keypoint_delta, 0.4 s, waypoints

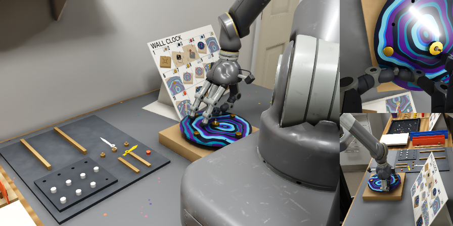R 161 456 927, -9 99 -6, -79 -11 -60, 5, tips 0 -16 157, 30 96 176, 0 13 160, -30 96 176. Base. Camera 529, 0 44 90, 100 1 0

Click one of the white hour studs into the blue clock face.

R500510500495500495504501501t500504498i500498500m500491496r500499500 B500500500
